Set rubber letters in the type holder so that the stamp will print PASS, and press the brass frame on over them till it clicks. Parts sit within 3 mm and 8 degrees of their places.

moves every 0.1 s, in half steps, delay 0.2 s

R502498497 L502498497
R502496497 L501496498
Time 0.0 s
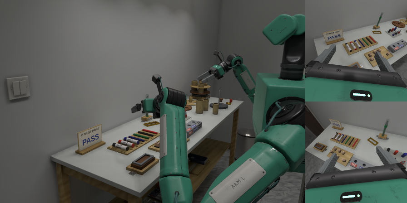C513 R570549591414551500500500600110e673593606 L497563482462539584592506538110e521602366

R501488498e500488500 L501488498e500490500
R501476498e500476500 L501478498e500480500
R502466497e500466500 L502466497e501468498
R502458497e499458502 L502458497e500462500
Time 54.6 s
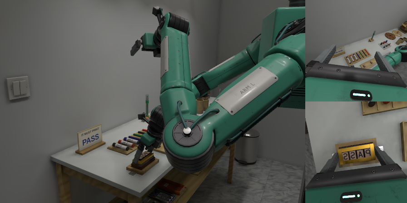C513 R490617489464590523553500585099e561552554 L497508482463539584592506538110e521547366

R502510501
R502514501
R502520501
R502524501
R502528501
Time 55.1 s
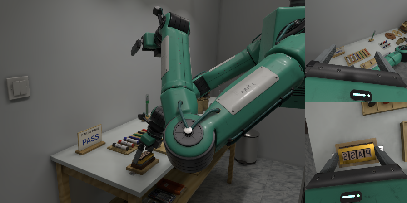C513 R490617489464590523553500585099e561553553 L497508482463539584592506538110e522547366

R503530502
R502530501
hold
hold
R502524501
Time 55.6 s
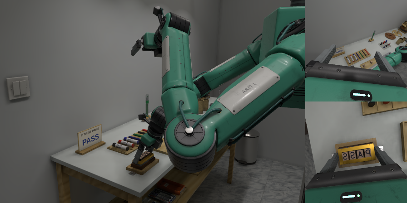C513 R490617489463590524553500585099e561553553 L498508482463539584592506538110e522547366

R502518501
R502512501
R502506501
R502500501
R502496501
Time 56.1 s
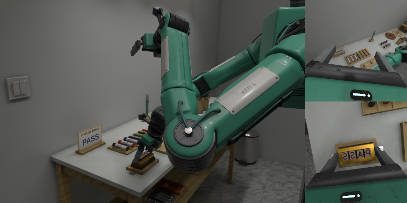C513 R490617489463590524553500585099e561553553 L497509482463539584592506538110e521547366

R503492499
R503488499
R504486501
R504488501
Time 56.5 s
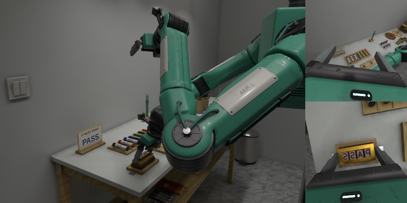C513 R490617489464591523553500585099e561552554 L497509482463539584592506538110e521547366

hold
hold
hold
R502500501
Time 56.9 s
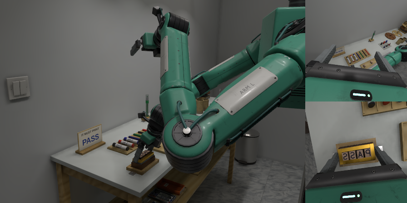C513 R490615489464590523553500585099e561552554 L497508482463539584592506538110e521547366

R502502501
R503504502
R504504501
R504504501
hold
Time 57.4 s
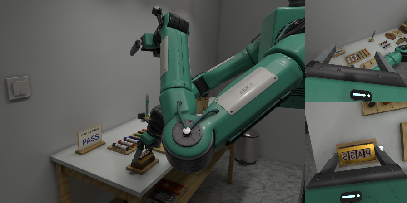C513 R490617490464590523553500585099e561553554 L497508482463539584592506538110e521547366

hold
R502500501500500500511
hold
hold
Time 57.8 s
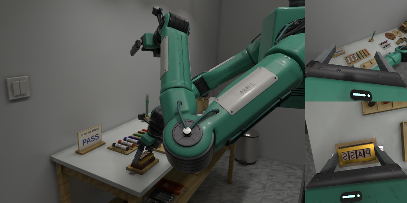C513 R490617489464590523553500585099e561553554 L497508482463539584592506538110e521547366

hold
R503490502
R503474502
R503456502
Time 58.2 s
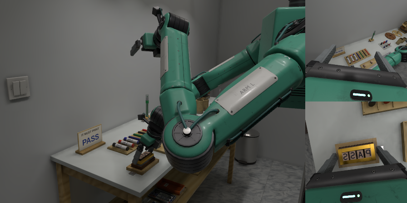C513 R490617489464590523553499585110e561553554 L497509482463539584592506538110e521547366

R504444501
R508442503
R512446503
R518450505
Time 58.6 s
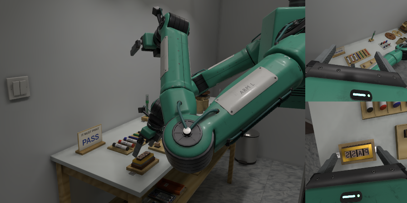C513 R491606489464590523553500585110e560549556 L497508482463539584592506538110e521547366

R523452506
R529458508
R533462508
R539468510
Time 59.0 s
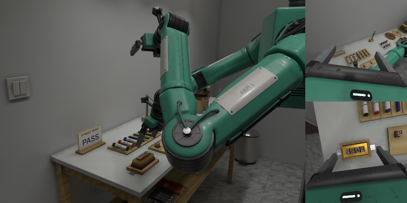C513 R495597490464590523553500585110e560546560 L497508482463539584592506538110e521547366

R544472511e503484524
R547478513e500472529
R550484512e500474529
R548490511e506488523
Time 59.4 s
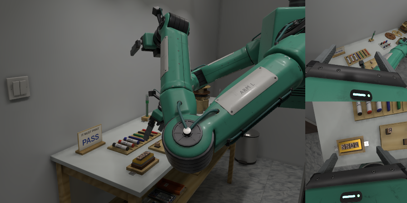C513 R504591492463590523553500585110e560543565 L497508482463539584592506538110e521547366

R542494509e506490519
R530496506e501486513
R515500503e499490509
hold
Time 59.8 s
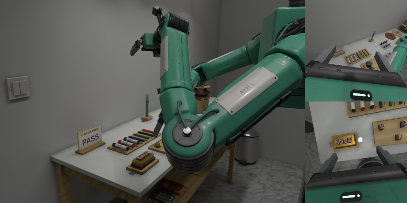C513 R512590494463590523553500585110e561540570 L497508482463539584592506538110e521547366

R502498501
hold
hold
hold
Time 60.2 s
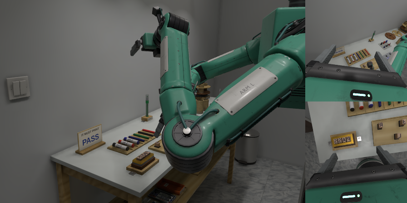C513 R512590494464590523553500585110e561539570 L497509482463539584592506538110e521547366

hold
hold
hold
hold
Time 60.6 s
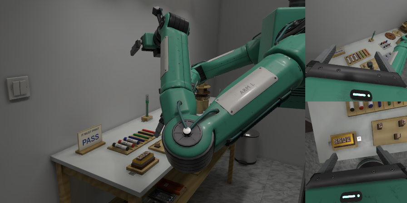C513 R512590494464590523553500585110e561539570 L497508482463539584592506538110e521547366

hold
hold
hold
hold
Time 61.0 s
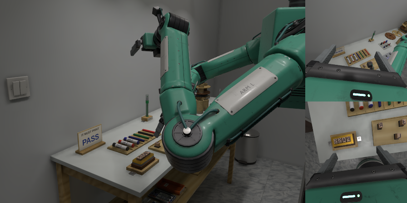C513 R512590494464590523553500585110e561539570 L497508482463539584592506538110e521547366

done
